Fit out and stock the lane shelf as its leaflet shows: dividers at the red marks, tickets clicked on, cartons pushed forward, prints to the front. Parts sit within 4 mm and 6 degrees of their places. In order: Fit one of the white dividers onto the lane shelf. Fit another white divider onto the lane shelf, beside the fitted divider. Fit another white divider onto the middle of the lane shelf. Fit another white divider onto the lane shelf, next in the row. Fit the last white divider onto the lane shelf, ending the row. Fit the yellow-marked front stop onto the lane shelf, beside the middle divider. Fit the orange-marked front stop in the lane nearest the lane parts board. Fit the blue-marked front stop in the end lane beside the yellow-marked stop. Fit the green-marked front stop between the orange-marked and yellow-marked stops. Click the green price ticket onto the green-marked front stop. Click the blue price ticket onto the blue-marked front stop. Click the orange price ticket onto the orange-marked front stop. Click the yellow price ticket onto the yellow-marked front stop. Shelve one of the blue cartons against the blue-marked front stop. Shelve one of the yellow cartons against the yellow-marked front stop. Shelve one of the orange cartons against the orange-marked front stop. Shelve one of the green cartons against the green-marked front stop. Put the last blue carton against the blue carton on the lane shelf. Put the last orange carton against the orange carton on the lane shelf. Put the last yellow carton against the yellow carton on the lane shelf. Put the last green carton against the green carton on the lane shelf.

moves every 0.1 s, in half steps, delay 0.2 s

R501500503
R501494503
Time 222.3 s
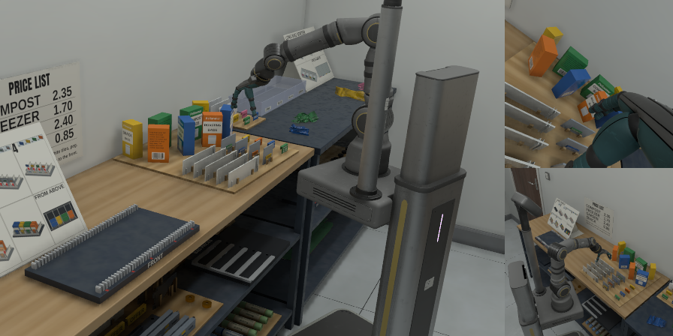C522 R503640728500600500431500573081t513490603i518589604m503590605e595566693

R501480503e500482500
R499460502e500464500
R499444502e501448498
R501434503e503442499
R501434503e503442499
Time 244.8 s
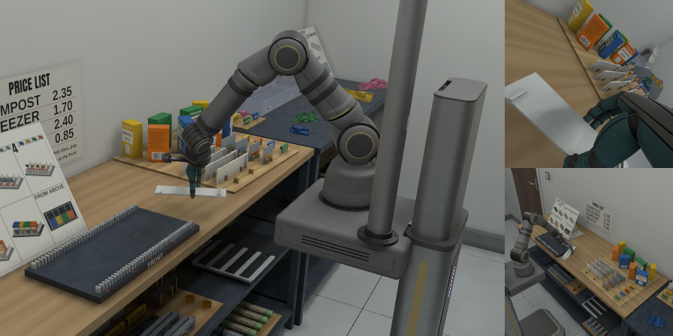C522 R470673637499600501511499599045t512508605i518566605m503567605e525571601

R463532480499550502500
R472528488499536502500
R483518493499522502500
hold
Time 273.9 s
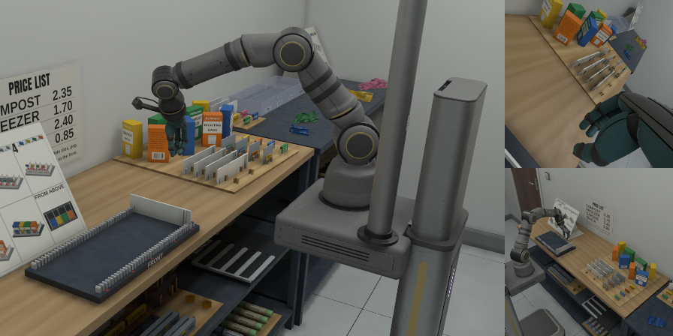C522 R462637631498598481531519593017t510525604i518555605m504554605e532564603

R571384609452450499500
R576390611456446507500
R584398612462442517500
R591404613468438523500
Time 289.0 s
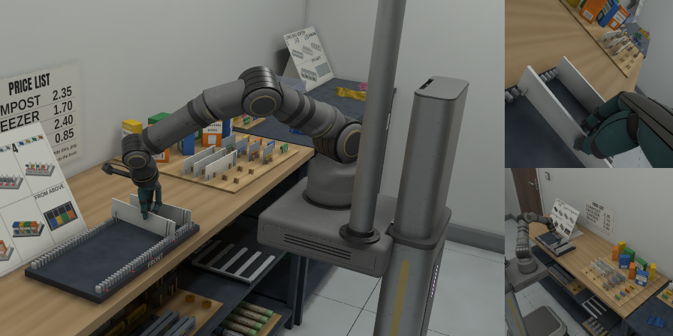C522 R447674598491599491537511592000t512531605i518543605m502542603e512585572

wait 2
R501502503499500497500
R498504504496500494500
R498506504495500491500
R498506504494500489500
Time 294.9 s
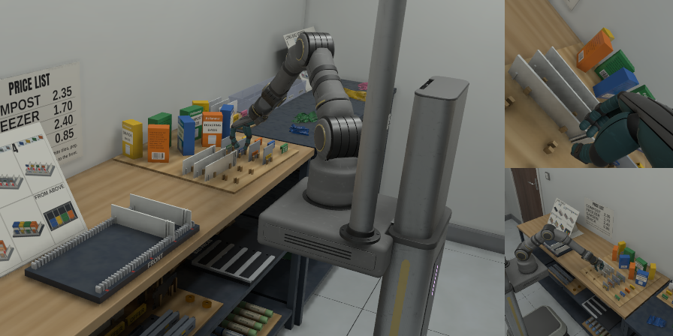C522 R503668720503600506412500548019t511523604i518554605m503554605e547574648

hold
hold
R498500499
R496500498
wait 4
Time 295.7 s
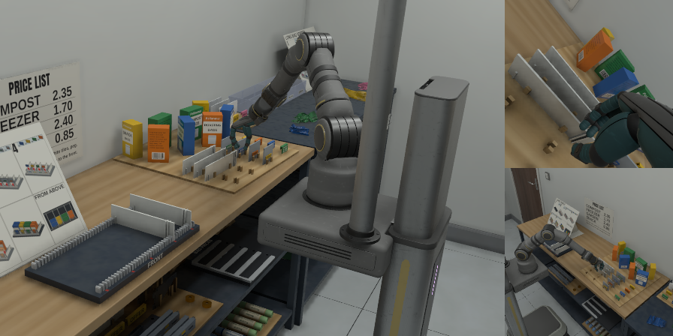C522 R502668720503600506412500548019t511523604i518554605m503554605e547574648

B503503500
B512511500
B521520501
B525525501
B521521500
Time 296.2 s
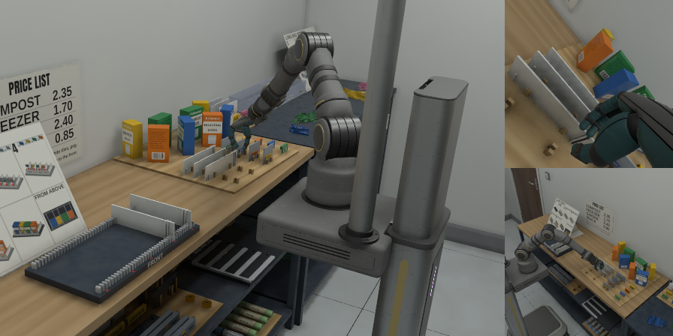C522 R499668719503600506412500548019t511523604i518554605m503554605e541574646

hold
hold
hold
hold
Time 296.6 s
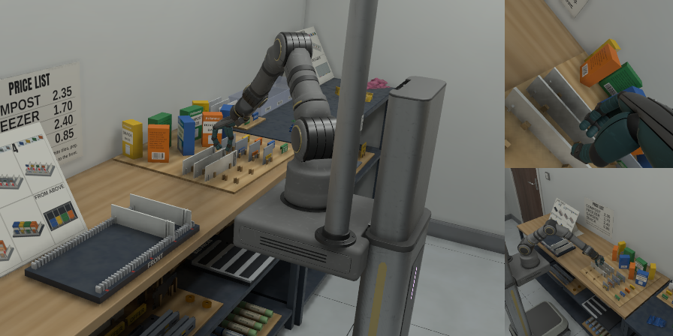C522 R488668715504600506412501548019t511523604i518554605m503554605e534574644

hold
hold
hold
R500514500
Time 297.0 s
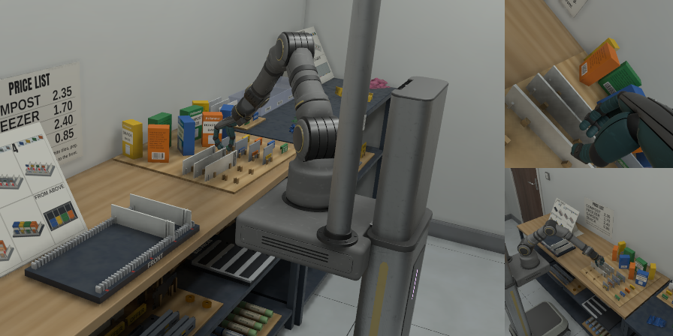C522 R489668715503600506412500548019t511523604i518554605m503554605e534574644

R498528499
R498542499502500501500
R500546500
R500546500
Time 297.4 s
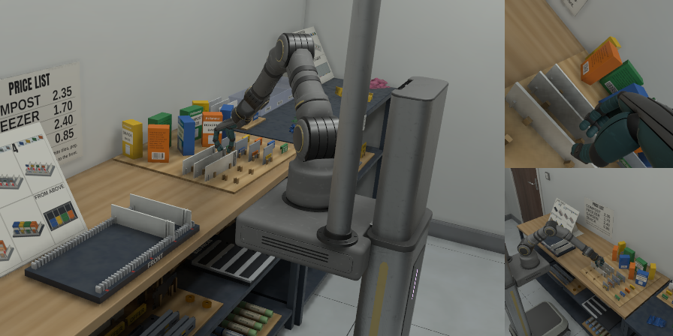C522 R489671715503600506412500547019t511523604i518554605m503554605e534576645

R500540500
R500528500
hold
R500506500
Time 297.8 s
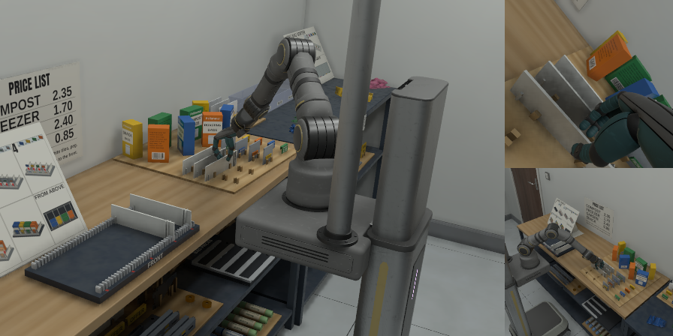C522 R489678715503600506412500547019t511523604i518554605m503554605e535579648

hold
hold
hold
Rt501510500i500489499m500489498
hold
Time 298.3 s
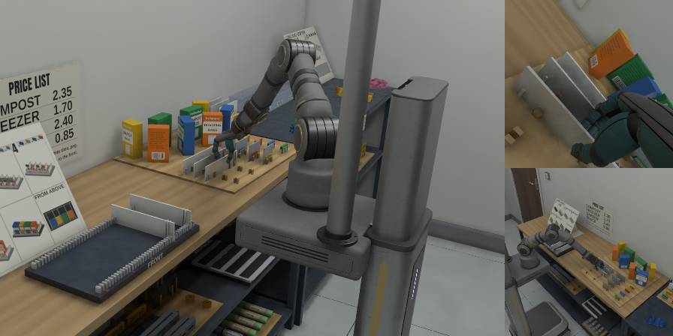C522 R489679715503600506412500548019t511523604i518554605m503554605e536580649

hold
Rt500504500
Rt500503500i500497499m501497500
Rt500505499i500495498m501496499
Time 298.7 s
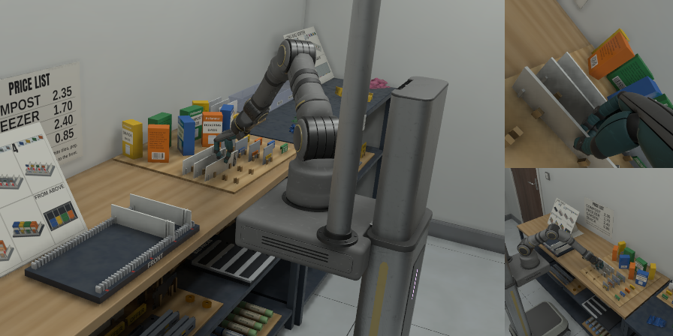C522 R489679715503600506412499547001t512531605i518545605m503545604e536580649

Rt500507498i499494497m501495498
Rt500508497i499493497m501494497
Rt500509497i499493497
Rt500510496m500494496
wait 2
R500480500
R498462499
R492438494497500501500
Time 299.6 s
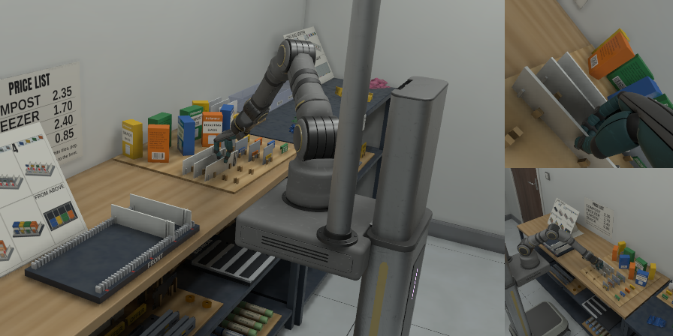C522 R489679715503600506412500547000t512532604i517544604m504544604e535580649

R479424482493500501500
R453414462482500501500
R426410440472502503500
R405410422463504504500
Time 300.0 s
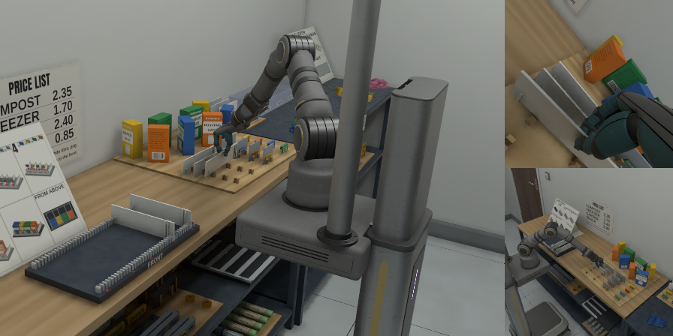C522 R488670714502600505412500547000t512531605i517543604m504543603e533574643

R393412409460504502500
R391418399457506499500
R392426393456506496500
R396438383454510491500
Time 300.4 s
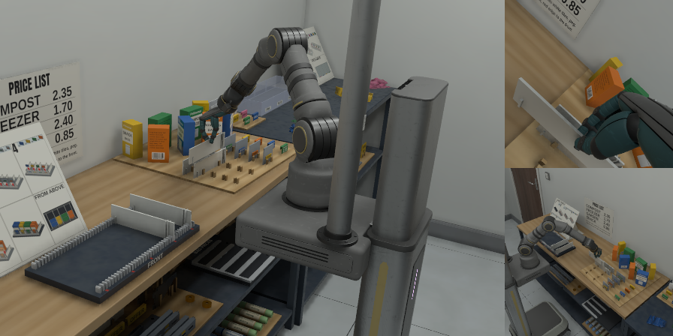C522 R473656702500599486413507548000t511531605i517543604m504543603e526570635

R399448376454510487500
R404456368454514480500
R409462361456516475500
R416468355459518469500
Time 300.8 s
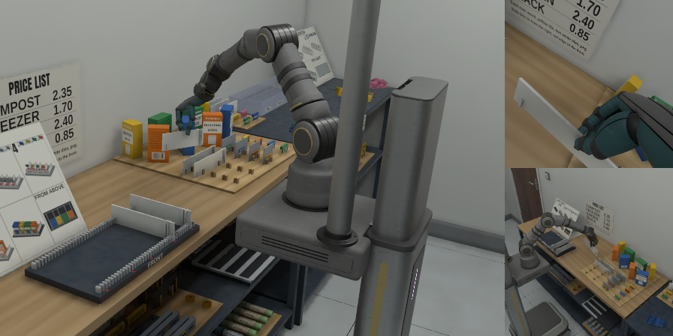C522 R457646683503593463415522548000t511531605i517543604m504543603e519569629

R423472349462520462500
R434476345467524455500
R442480342474528450500
R450486337482532445500
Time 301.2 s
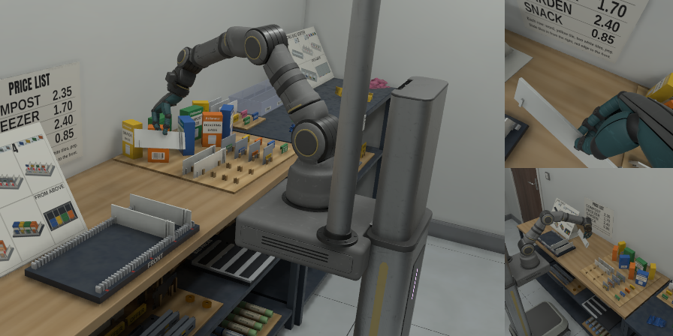C522 R444641660513581443426546549000t511531605i517543604m504543603e512569622

R456492333492536442500
R465498333505542439500
R474502332516546437500
R484510339530550441500
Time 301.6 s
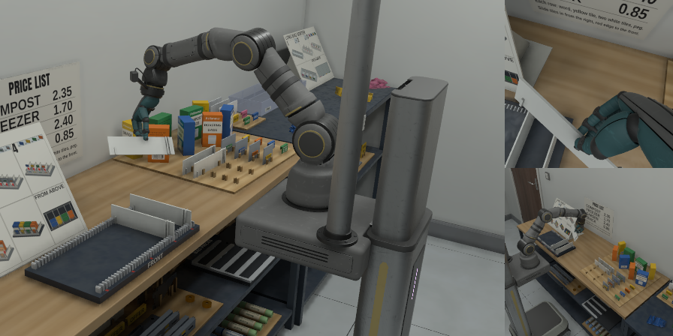C522 R436639634525569432452569554000t511531605i517543604m504543603e504571612

R491514348540552448500e463526399
R497522360551552457500
R501528370558552466500
R504536380567550476500
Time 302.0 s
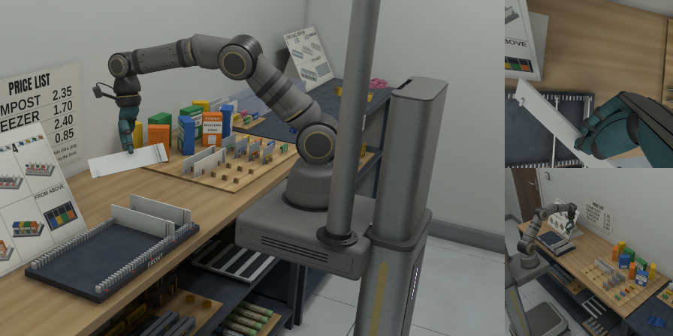C522 R433640609529571435491569572000t511531605i517543604m504543603e498575597

R506546389571550487500
R509564397572548498500
R511580404572546509500
R510590415567540516500
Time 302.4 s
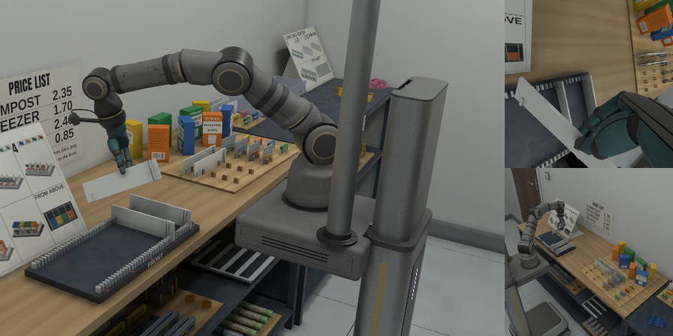C522 R433647591525586456521540589000t511531605i517543604m504543603e496580582

R509590428561534520500
R508576445548526516500
R506558461536518513500
R505536478520510509500
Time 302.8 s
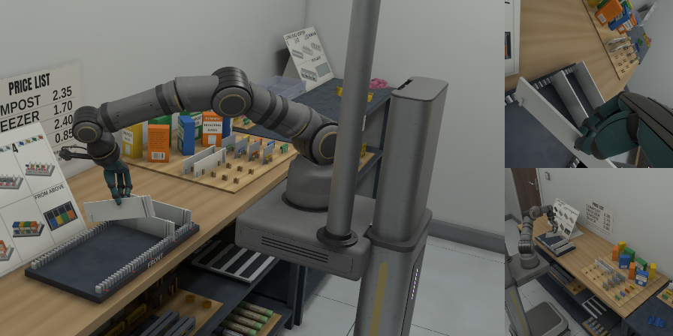C522 R434661579512598485539509592000t511531605i517543604m504543603e496590568

hold
hold
hold
hold
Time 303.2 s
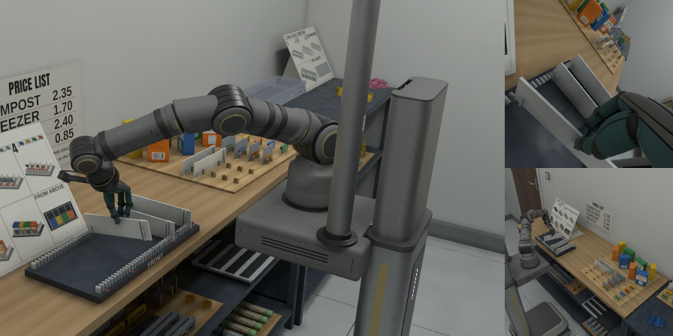C522 R435667575506600497544500590000t511531605i517543604m504543603e496594564

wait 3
R501498503
hold
hold
R503500503503500514500
R505500504503498528500
R508502506505496539500
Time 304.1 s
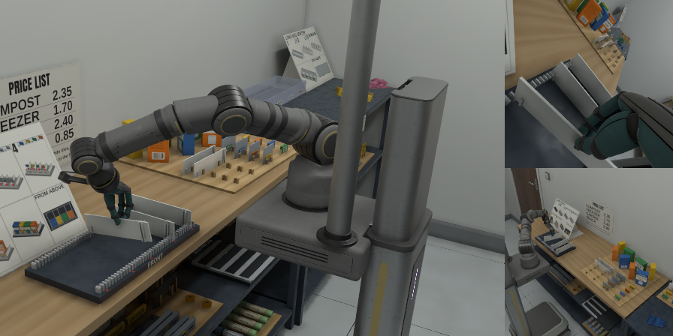C522 R435667575506600497544500590000t511531605i517543604m504543603e496593564

R510502507503496543500
R508504506504496532500
R505504504
R501506503
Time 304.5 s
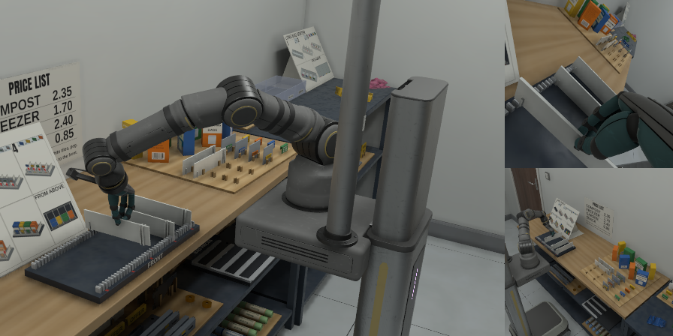C522 R435668576487599499542507591000t511531605i517543604m504543603e504585560

R499506502
R501510503
R501514503
R501518503
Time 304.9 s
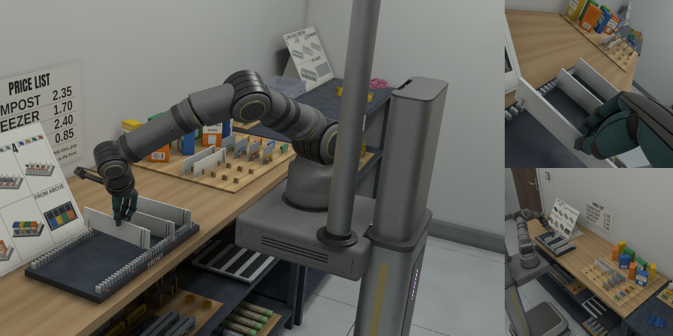C522 R435669576482598500541508591000t511531605i517543604m504543603e505585559

R501518503
R504514500
R507510499499500502500
R508504497
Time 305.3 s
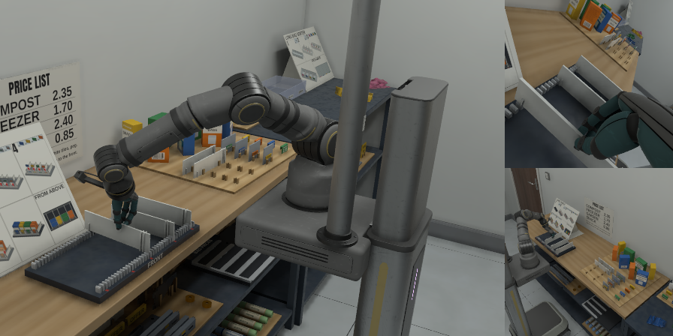C522 R435671576482598500541508591000t511531605i517543604m504543603e504586559

hold
hold
hold
R499502502499500497500
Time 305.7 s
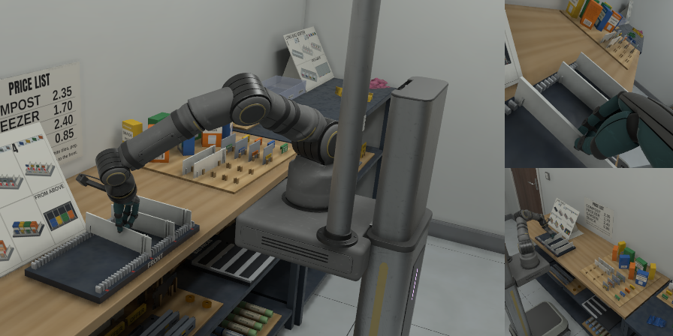C522 R436672576481598500541508591000t511531605i517543604m504543603e505586558

R498504504496500494500
R498506506495500491500
R498506506496500489500
R497506503496500489500
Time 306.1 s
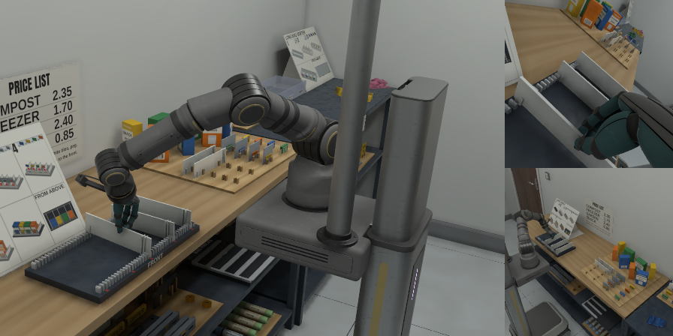C522 R436673576483599498541508591000t511531605i517543604m504543603e504586559

R497506503496500489500
R497508503
R497508503
hold
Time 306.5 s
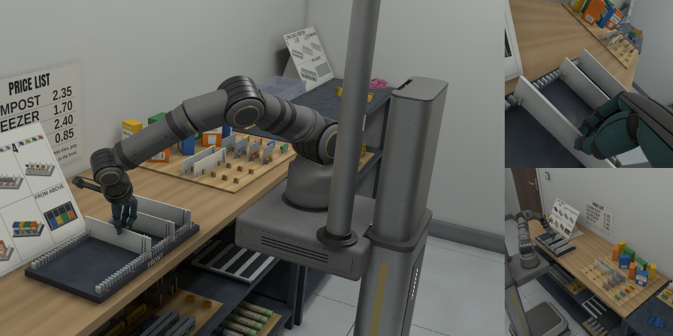C522 R436674576488599496541508591000t511531605i517543604m504543603e501588561

hold
hold
R501500503
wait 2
Rt498488499i500511501m501511502
Rt498485498i499509500m501512501
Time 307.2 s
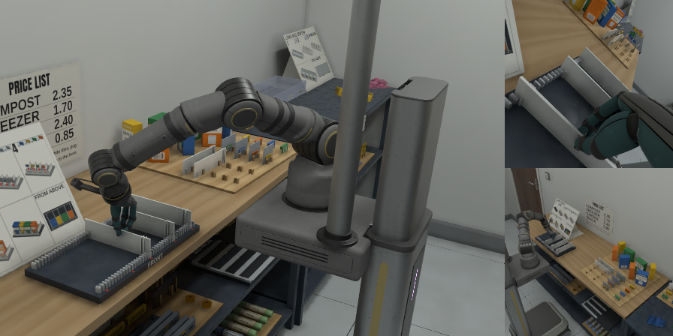C522 R435675576489599496541508591000t511531605i517543604m504543603e501589561

Rt499485498i499509500m501512501
Rt499493500i500506501m500506501
Rt500502501i501502501m499500501
Rt500506501i501500501m498497501
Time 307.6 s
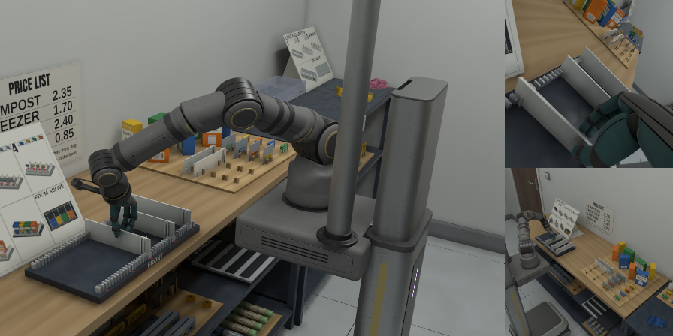C522 R436675576489599496541508591023t510518603i516552604m505554604e501589561

hold
Rt500504500i500499500
Ri500499500
hold
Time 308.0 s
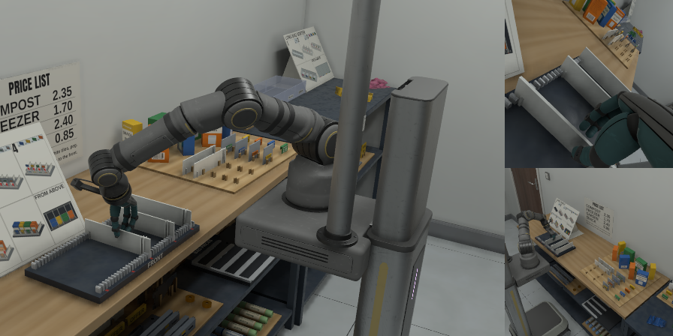C522 R436675576489599496541508591018t510522604i517553605m503552605e501589561

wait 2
R499482502
R500464504
R498442514494494498500
R494428530485488494500
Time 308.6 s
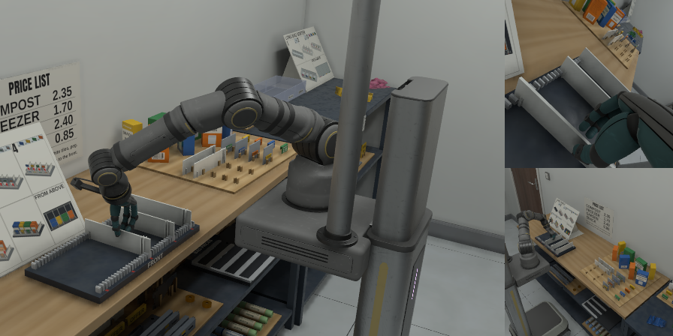C522 R435673576489599496541508591016t510523604i517552605m503552605e501588561

R484430563471476486500
R478438593459464478500
R474452622450452479500
R475462639444444483500
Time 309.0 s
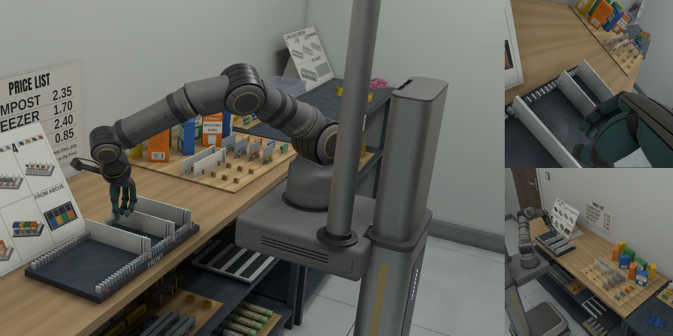C522 R434663583496599484533517593016t510523604i517552605m503552605e501581569

R481472655443438491500
R485480666445436500500
R495486674452434510500
R502490677461436520500
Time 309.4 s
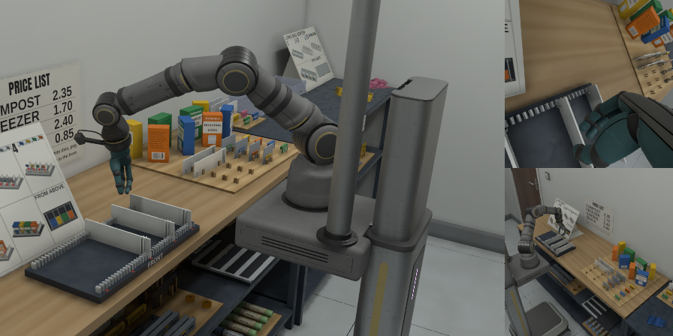C522 R431658604513589457506543590016t510523604i517552605m503552605e498576587

R513494678471440527500
R522498677480444531500
R532500675488446532500
R540502672497450533500
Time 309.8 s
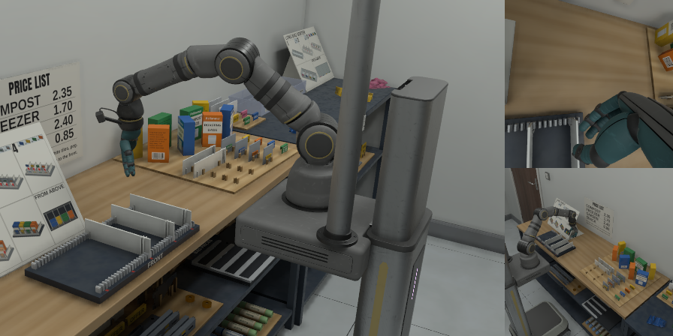C522 R432657631519582446472557577016t510523604i517552605m503552605e499575606

R546502668503454534500
R553504664510458533500
R561506661517460531500
R569508658520464528500
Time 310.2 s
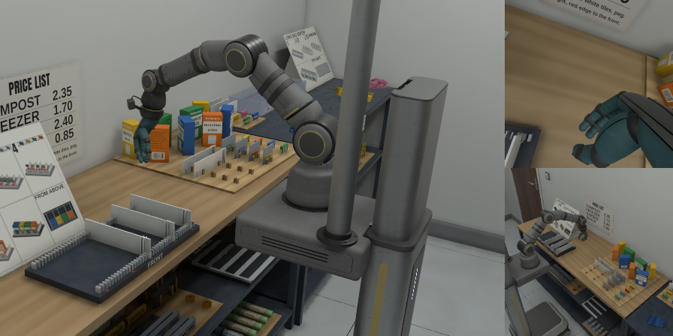C522 R439657657518585450444550566016t510523604i517552605m503552605e505575620

R577510655527466524500
R583512651530470522500
R590516645533472519500
R594520641534474517500
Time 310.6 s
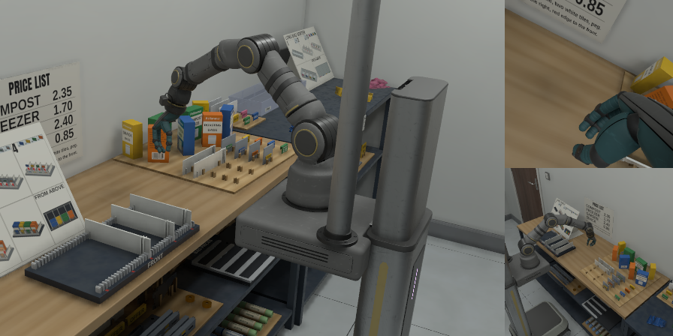C522 R450659682514592464426534559016t510523604i517552605m503552605e512576632

R601526635538476514500
R605528630539478510500
R604530618539482506500
R596528606535484504500
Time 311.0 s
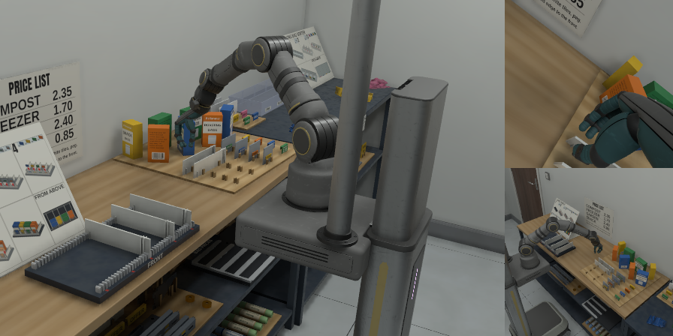C522 R464663704509598484417516553016t510523604i517552605m503552605e522577641

R577524583528488501500
R558518562521492502500
R534510537
hold
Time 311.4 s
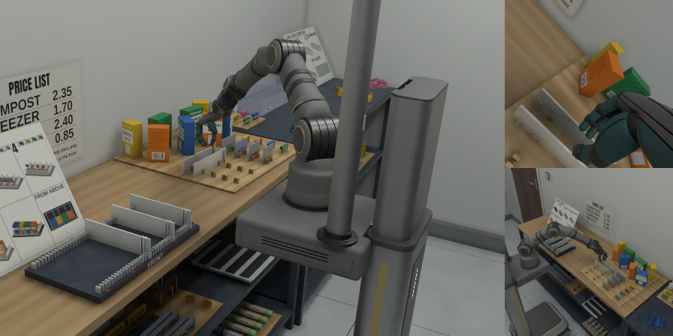C522 R478667719508600501413507548016t510523604i517552605m503552605e530580647

hold
hold
R500500500
hold
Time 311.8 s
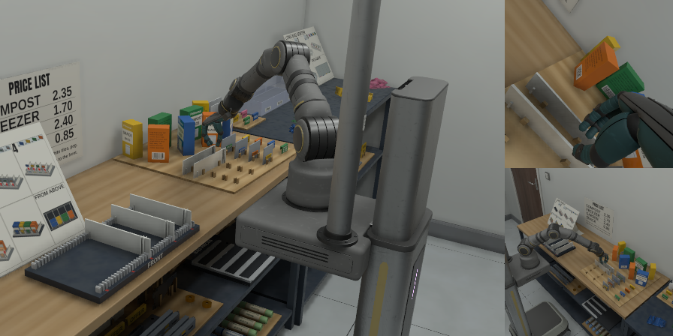C522 R480667721508600504412505548016t510523604i517552605m503552605e532581648

hold
hold
hold
R499500497
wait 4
R498514499
R496530498502498501500
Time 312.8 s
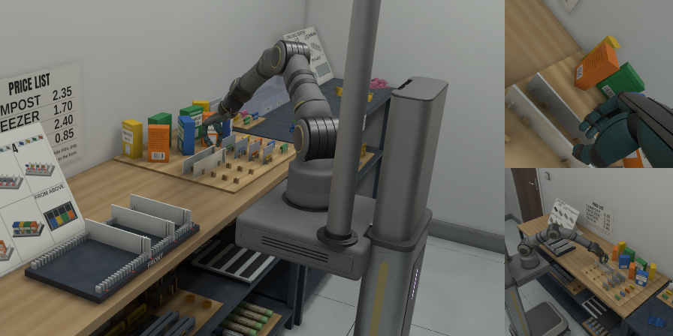C522 R480668721508600504412505548016t510523604i517552605m503552605e532581648

R496546498
R496550498
R498550499
R499544502
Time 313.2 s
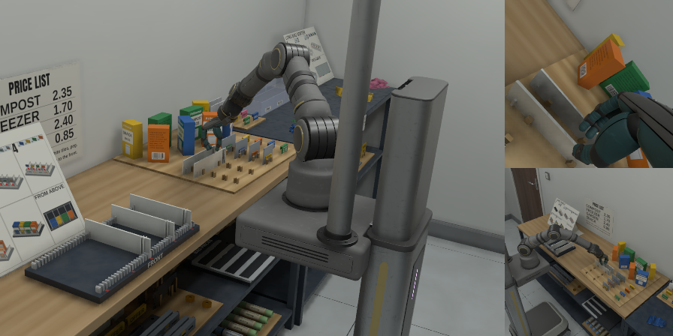C522 R479673720507600504412505547016t510523604i517552605m503552605e532584650

R500532500
hold
hold
hold
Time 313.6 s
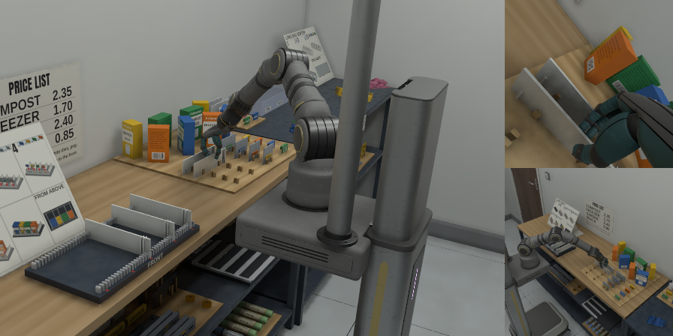C522 R479679721507600504412504547016t510523604i517552605m503552605e532587652

hold
Rt501505500i500494500m500494500
Rt501510500i500491499m500492499
hold
Ri500496499
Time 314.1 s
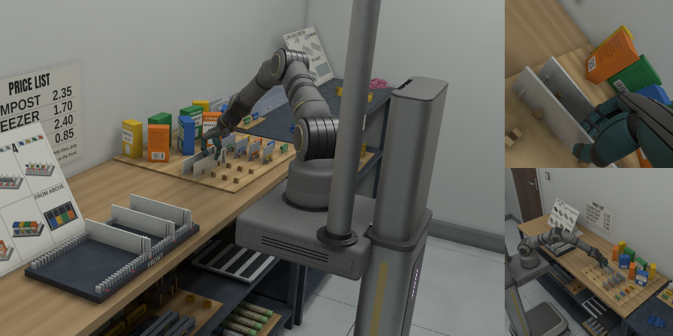C522 R479679720507600504412504547008t510527604i518548605m503548605e532587652

Rt501504500
Rt501506500i500497499m501497499
Rt501508499i500496499m501496498
Rt502509498i500495498m501495497
Rt502510497i500494498m500495497
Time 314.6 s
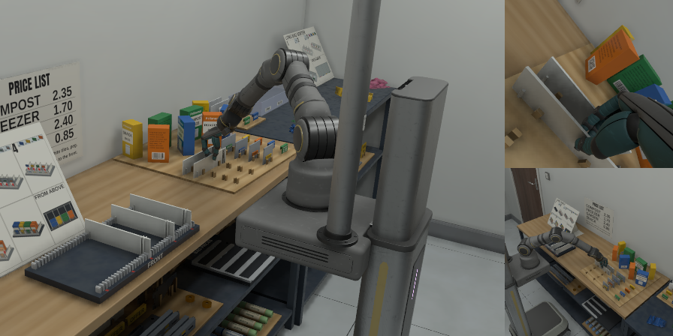C522 R479679720507600504412504547001t511532605i518545605m504545604e532587652

Rt502511495i499493497m500494496
hold
hold
hold
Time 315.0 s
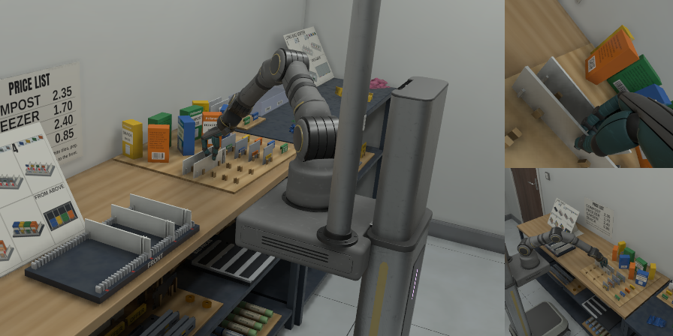C522 R479679720507600504412504547000t511532605i518544604m504544603e532587652

hold
R500488500
R500476500
R500460500
R500450500e491472481
